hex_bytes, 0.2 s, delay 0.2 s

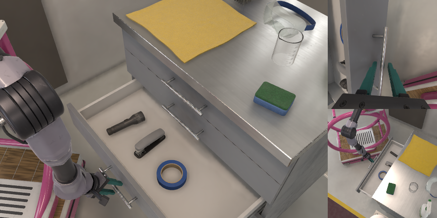R -186 1096 546, 41 85 33, -66 53 -53, 32. Camera 1582, -1 77 64, 100 1 0

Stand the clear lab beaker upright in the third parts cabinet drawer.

8097D470C7EA8017DD9AA
